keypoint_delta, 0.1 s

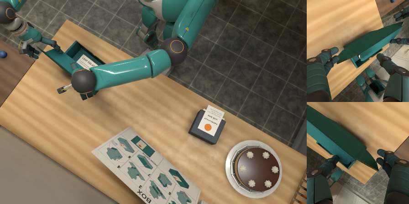R -443 926 411, 21 96 -16, -98 21 -4, 91, tips 0 -54 146, 12 54 147, -12 54 146. L -289 889 275, -34 90 28, -34 -39 85, 92, tips 0 55 145, 12 -54 147, -12 -54 147. Base. Camera 1105, -1 98 21, 100 1 0

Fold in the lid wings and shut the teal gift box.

R501502499496501500504499500t500502500i500500500m500501500 L499524503497499502499501494t500500500i500499500m500500500 B500500500
